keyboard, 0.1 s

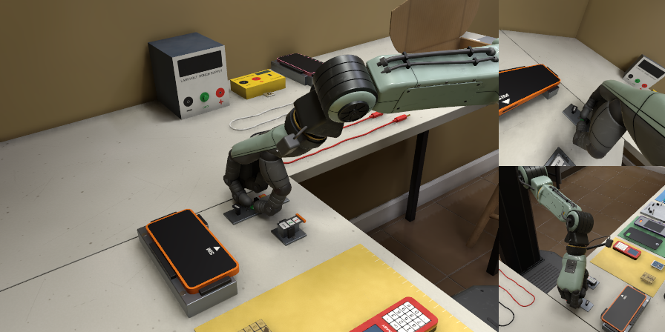R -21 457 612, -12 99 -11, -73 -2 68, 0, tips 22 42 129, 24 68 131, 8 53 83, -14 49 74. Camera 461, -3 52 85, 100 6 0

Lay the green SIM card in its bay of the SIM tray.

> d1 r7 middle 0 0 1 ring 0 0 1
